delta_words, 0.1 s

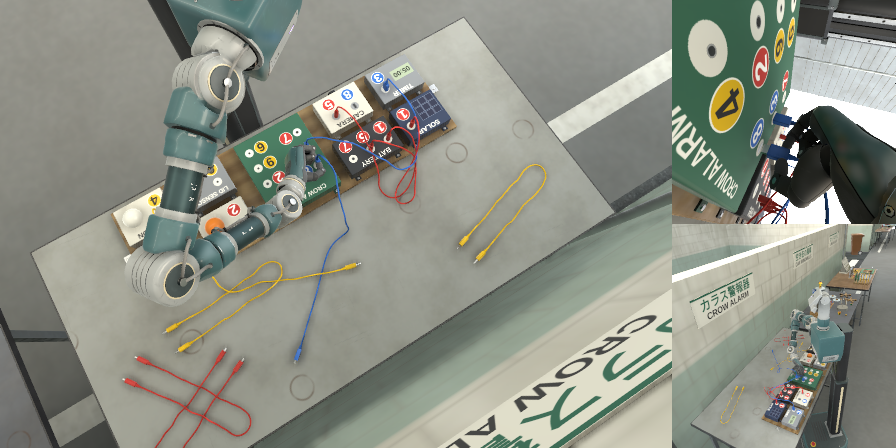R -40 1120 449, 72 54 43, -52 0 86, 6, tips 18 32 107, 18 60 108, 7 45 63, -10 43 56, -22 42 51. Base. Camera 1187, 0 97 24, 100 0 0

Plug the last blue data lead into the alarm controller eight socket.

R left 1 down 4 away 1 ccw 1 close 6t500511494i502487492m500500500r500500500l500500500 B500500500
